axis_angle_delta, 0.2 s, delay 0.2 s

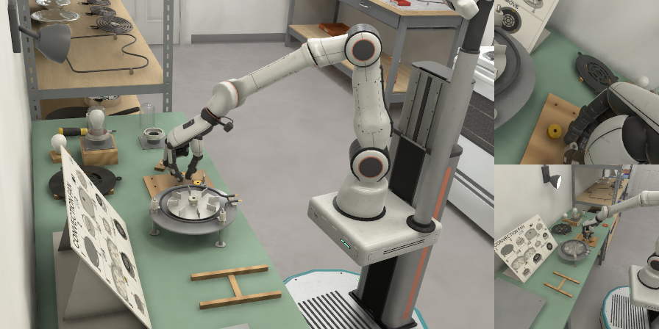R 559 -272 43, 0 2 -100, 95 -31 -1, 4, tips 21 53 177, 33 79 178, 9 78 178, -14 58 85, -30 57 77. Base. Camera 1146 1112 919, -44 -76 -48, -88 47 8

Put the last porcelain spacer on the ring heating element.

position: -0.1 0.0 1.7; gripper: 0.0; thumb: 0.1 0.9 -0.3; index: -0.1 -0.5 -0.2; middle: 0.0 -0.4 -0.2; ring: 0.0 0.1 -0.5; little: 0.0 0.2 -0.4
base: 0.0 0.0 0.0
